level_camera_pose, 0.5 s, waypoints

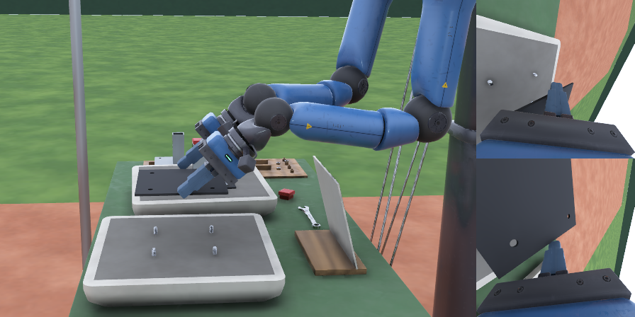R -118 375 1417, -76 65 -5, -64 -76 -6, 0. L -99 374 1208, -76 64 -8, -64 -77 -5, 0. Base. Camera 587, 0 25 97, 100 -1 0
R470594604424565495436424494000 L475593552424564492436423495000 B500500500

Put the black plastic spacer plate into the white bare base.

R472615599424564493436423494000 L477615550424564493436424494000
